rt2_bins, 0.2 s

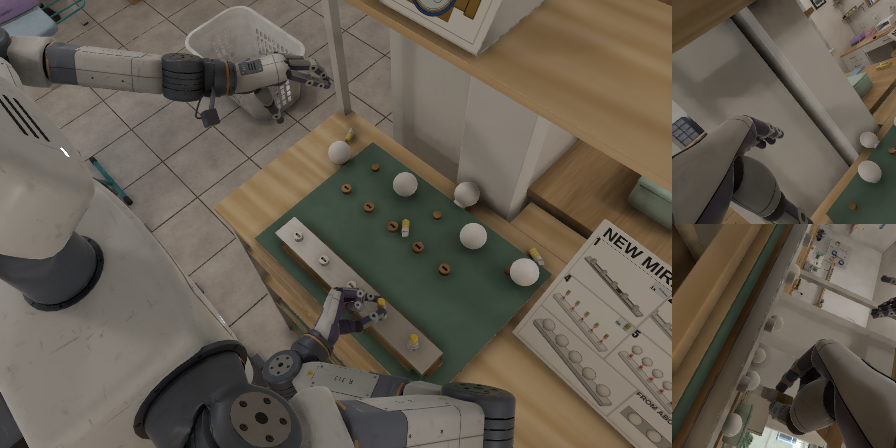R 367 -74 98, 85 -43 -29, 47 88 6, 4, tips 15 32 125, 16 57 125, 7 45 64, -10 42 57, -22 41 52. L 505 258 304, 45 -23 -86, -77 38 -51, 96, tips 15 12 123, 21 -106 124, 4 -106 125, -13 -107 122, -28 -104 102. Base. Camera 135 -373 1022, 27 45 -85, 74 -67 -12

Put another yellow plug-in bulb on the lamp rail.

0 128 129 125 128 128 128 255 128 128 128 128 128 128 128 128 128 128 128 128 128 128 128 128 128 128 128 128 128 0 128 128 128 128 128 128 128 128 128 128 128 128 128 128 128 128 128 128
